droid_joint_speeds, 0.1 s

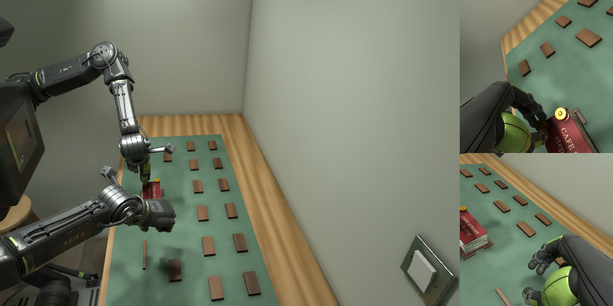R joints 103 73 -107 116 99 -44 20, 440 -223 948, -15 31 -94, 90 43 0, 26, tips 15 26 124, 24 67 125, 6 68 125, -10 40 66, -21 39 59. L joints 116 -6 -128 92 114 -89 171, 410 43 901, 0 0 -100, 1 -100 0, 9, tips 15 -34 124, 24 -59 126, 6 -57 124, -10 -40 62, -21 -40 56. Torso joints 380. Base. Camera 482 -882 1587, 19 82 -53, 98 -19 6

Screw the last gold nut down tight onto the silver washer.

[0.01, 0.00, 0.00, 0.00, 0.01, -0.01, 0.00, 0.72, 0.000, 0.000, 0.000, 0.000, 0.000, 0.000, 0.000, 0.000, 0.000, 0.000, 0.000, 0.000, 0.000, 0.000, 0.000, -0.19, 0.36, 0.40, 0.62, -1.08, -0.11, -0.59, 1.00, 0.002, -0.012, -0.001, 0.000, 0.000, 0.000, 0.000, 0.000, 0.000, 0.000, 0.000, -0.016, -0.002, 0.001, -0.013, -0.003, 0.000, 0.000, 0.00]
